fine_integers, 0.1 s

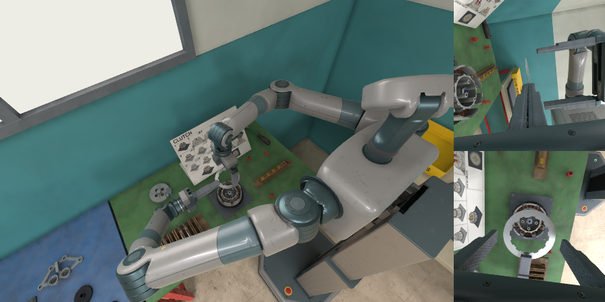R 426 246 265, 0 0 -100, -100 4 0, 122. L 429 303 227, -5 -100 0, -1 0 100, 1. Base. Camera -1 473 1065, 53 -30 -80, -57 -82 -8
42609,24611,26540,-21719,22685,16,12162,42887,30289,22699,15731,-402,-309,57,0,0,0

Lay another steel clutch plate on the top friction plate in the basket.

42755,24631,25535,-21719,22693,25,12162,42952,30265,22679,15741,-426,-283,14,8,1,-2
